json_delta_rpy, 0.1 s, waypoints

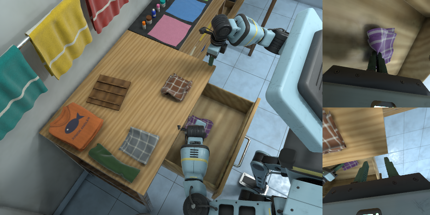R 562 -290 894, -1 0 -100, 0 -100 0, 46. L 488 -9 676, 6 -46 -89, -2 -89 46, 4. Base. Camera 402 492 1811, 24 -41 -88, -88 -48 -2

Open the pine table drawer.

{"right": {"position": {"x": 0.0, "y": 0.0, "z": 0.3}, "rotation": {"roll": 0.0, "pitch": 0.5, "yaw": 0.0}, "grip": 0.40}, "left": {"position": {"x": 1.0, "y": 23.1, "z": -11.0}, "rotation": {"roll": 0.8, "pitch": 0.1, "yaw": 0.1}}, "base": {"forward": 0.5, "left": -0.2, "turn_left": 0.0}}
